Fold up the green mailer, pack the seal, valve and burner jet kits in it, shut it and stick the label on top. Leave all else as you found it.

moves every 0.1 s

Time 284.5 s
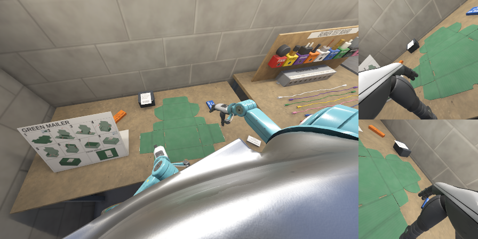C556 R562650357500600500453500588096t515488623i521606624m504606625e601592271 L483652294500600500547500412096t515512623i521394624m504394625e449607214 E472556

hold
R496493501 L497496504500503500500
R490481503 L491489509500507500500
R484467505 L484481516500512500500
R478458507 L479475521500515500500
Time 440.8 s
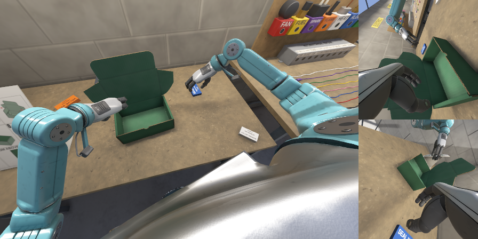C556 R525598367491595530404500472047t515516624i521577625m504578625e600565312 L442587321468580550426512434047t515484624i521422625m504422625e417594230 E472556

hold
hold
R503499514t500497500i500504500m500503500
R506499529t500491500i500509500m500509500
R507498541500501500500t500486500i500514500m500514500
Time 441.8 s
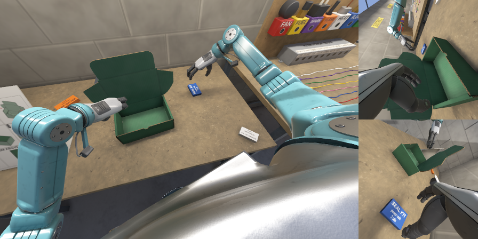C556 R530597389492595529404500473080t515499624i521594625m504594625e585563322 L442587321468580550426512434047t515484624i521422625m504422625e417594230 E472556

hold
hold
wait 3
R500499499
hold
hold
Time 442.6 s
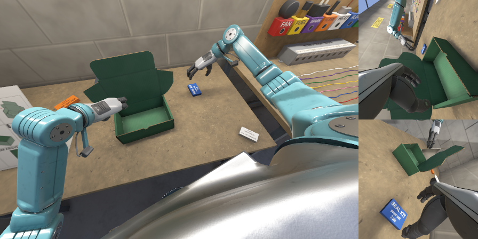C556 R530597389492595530404500474080t516499624i521594625m504594625e586563322 L442587321468580550426512434047t515484624i521422625m504422625e417594230 E472556

hold
R498512502500499500500
R495525503500498500500
R493536503500497500500
R494539503500496500500
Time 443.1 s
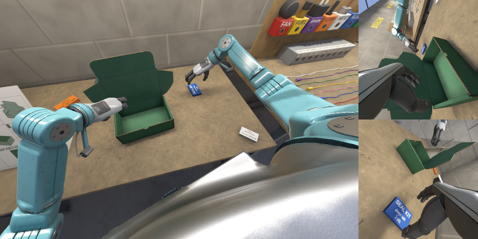C556 R528606390491595529404500471081t516499624i521594625m504594625e582565322 L442587321468580550426512434047t515484624i521422625m504422625e417594230 E472556

R496534502
R498525501
R499520501
R500518500t500505500i500496500m500497500
R500514500t500507500i500494500m500495500
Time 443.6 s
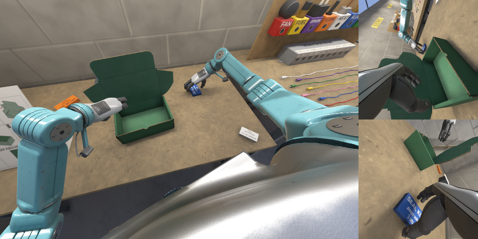C556 R527621391490595529405500469076t516501624i521592625m504593625e577569322 L442587321468580550426512434047t515484624i521422625m504422625e417594230 E472556

R500509500m500495500
R500504500t500505501i500496501m500499500
Rt499501500i500499500m500498500
Rm500499500
Rt500504500i500496500m500495500
Rt500506500i500494500m500495500
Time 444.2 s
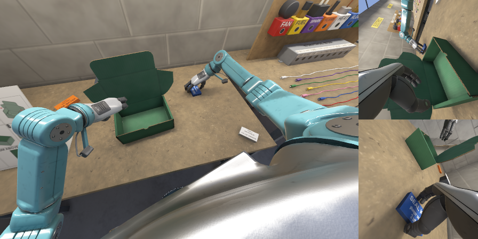C556 R527622391490595529405500469066t515507624i521587625m504588625e577570322 L442587321468580550426512434047t515484624i521422625m504422625e417594230 E472556

Rm500495500
Rt500505500i500495500m500495500
Rt500504500i500495500m500495500
Rt500504500i500495500m500495500
Rt500499500i500501500m500495500
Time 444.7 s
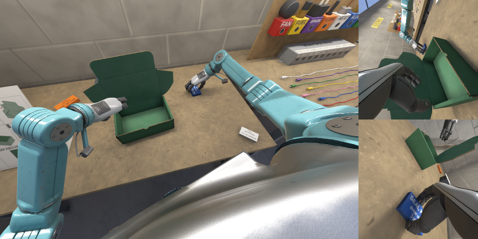C556 R527622391490595529405500469053t515512624i521580625m504580625e577570322 L442587321468580550426512434047t515484624i521422625m504422625e417594230 E472556

Rt500503500i500498500m500500499
Rt500508500i500496500m500500499
Rt501513499i500493499m500498499
Rt501511499
Rt501511499i500492499m500496500
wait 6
R500486500 L492501497497502498500t500502500i500497500m500498500
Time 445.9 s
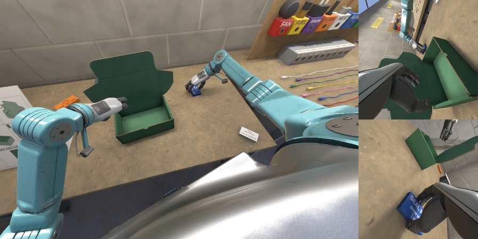C556 R527622391490595529405500469051t515513624i521579625m504580625e577570322 L442587321468580550426512434047t515484624i521422625m504422625e417594230 E472556

R500471498 L483501493494505496500
R497461488 L474502489491507494500t500502500m500498500
R493461475 L470502487488508492500
R490468461500499500500e532497487 L467502487487509492500
R489477452 L467502487487509492500
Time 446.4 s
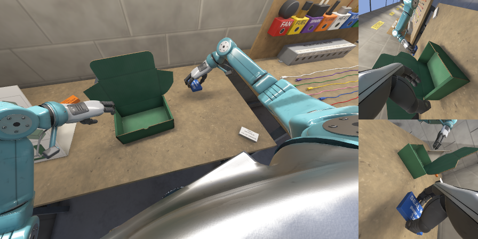C556 R524605381491595530405501469051t515513624i521579625m504580625e588568319 L429589315483591539419510442051t515486624i521420625m504420625e407588228 E472556

R488482448 L470503487487508493500
R486482447499499501500 L473503489488507494500
R484483448 L479502492491506495500
R480484450499499500500 L485501494494504497500
R471486456 L492500497497502498500
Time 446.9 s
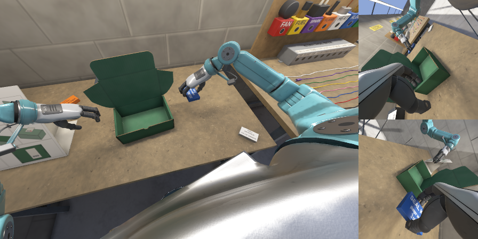C556 R516596354491595530405501468051t515513624i521579625m504580625e599566312 L417590309497597523414509450052t515486624i521420625m504420625e400581229 E472556

R462490462499498501500 L497500499
R454495472
R449498480
R445500486500499500500
R444502490
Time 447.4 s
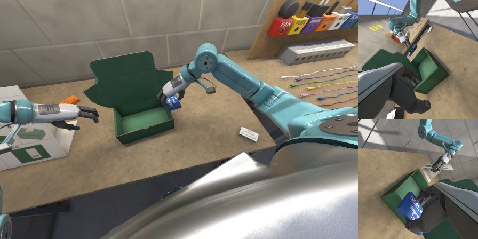C556 R492593340490595529406500466051t515513624i521579625m504580625e582573318 L417590309498597522414509451052t515486624i521420625m504420625e400581229 E472556

R445504491
R449510491500499500500
R467525494
R487540498
R499545500
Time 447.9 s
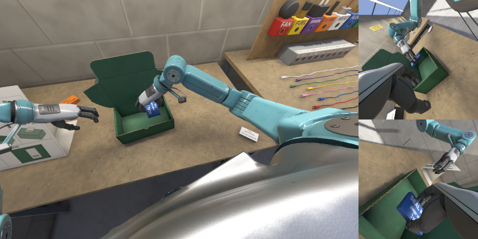C556 R472603337490595528406501465051t515513624i521579625m504580625e564579318 L417590309498597522414509451052t515486624i521420625m504420625e400581229 E472556

R501540500
R501533499
R501527500
R500519500
R500513500t500508499i500495499
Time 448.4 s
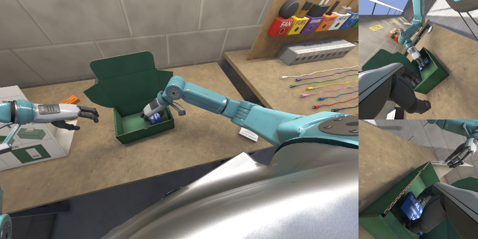C556 R472620337490595529406500465051t515513624i521579625m504580625e566584313 L417590309498597522414509451052t515486624i521420625m504420625e400581229 E472556

R500506500t500503500i500498500m500499500
Rt500499500i500501500m500501500
Rt500499500i500501500m500502500
Rt500498500i500502500m500502500
Rt500498500i500502500m500503500
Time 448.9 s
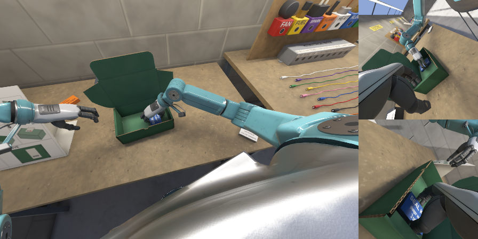C556 R472621337489595529406500465055t515511625i521581625m504582625e566585313 L417590309498597522414509451052t515486624i521420625m504420625e400581229 E472556

Rt500495500i500506500m500505500
Rt500494500i500507500m500506500
hold
hold
Rm500501500
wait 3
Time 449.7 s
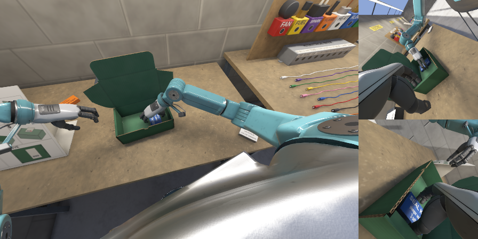C556 R472621337490595529406500465069t515505625i521589625m504588625e566585313 L417590309498597522414509451052t515486624i521420625m504420625e400581229 E472556

hold
hold
R500489500
R500477500
R500464500
R500456500
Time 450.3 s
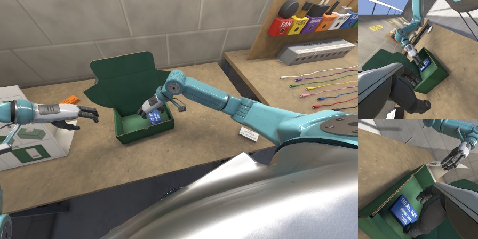C556 R472610337489595529406500465069t515505625i521589625m504588625e565582315 L417590309498597522414509451052t515486624i521420625m504420625e400581229 E472556

R500452501
R499452500
R499455500
R500461500
R500470500
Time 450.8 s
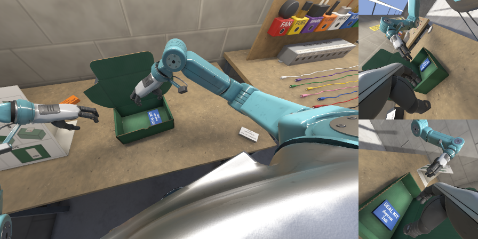C556 R472587337489595529406500465069t515505625i521589625m504588625e561573322 L417590309498597522414509451052t515486624i521420625m504420625e400581229 E472556

R500479500
R500489500
hold
hold
hold
B499500498
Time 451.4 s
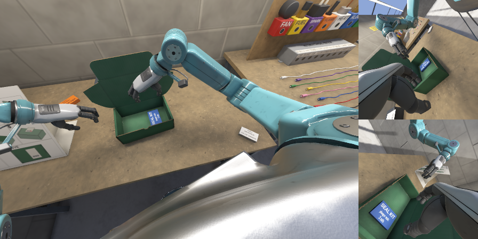C556 R472583337490595529406500465069t515505625i521589625m504588625e560571324 L417590309498597522414509451052t515486624i521420625m504420625e400581229 E472556

B497498491
B495496482
B491493473
B488491465
B485489457
